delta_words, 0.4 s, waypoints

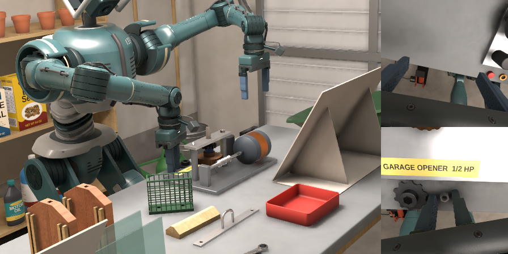R -83 611 1734, 1 100 0, -41 1 -91, 24. L 180 455 1964, 0 100 0, -62 0 -78, 110. Base. Camera 625, -2 27 96, 100 6 0

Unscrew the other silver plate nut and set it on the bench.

R left 1 up 35 near 3 L left 19 near 39 close 43 B500500500
